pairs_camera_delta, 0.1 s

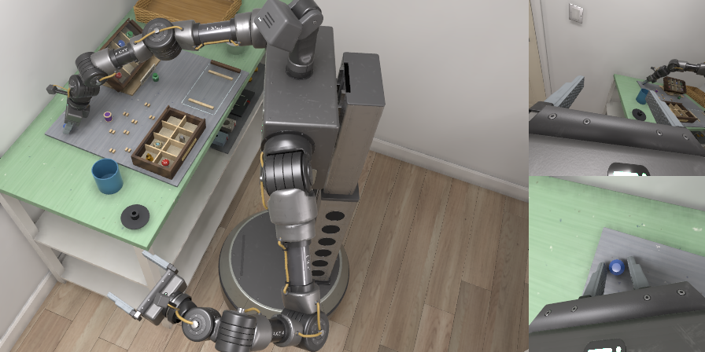R -670 -172 1741, -52 53 67, -12 -82 56, 38. L -307 230 1178, -84 -44 34, 55 -72 43, 110. Base. Camera 1401, 4 -56 -83

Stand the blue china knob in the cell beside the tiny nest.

R: position x=+0 y=+0 z=+0 grip=-15 | L: position x=+0 y=+0 z=+0 | base forward=+0 left=+0 turn_left=+0.0
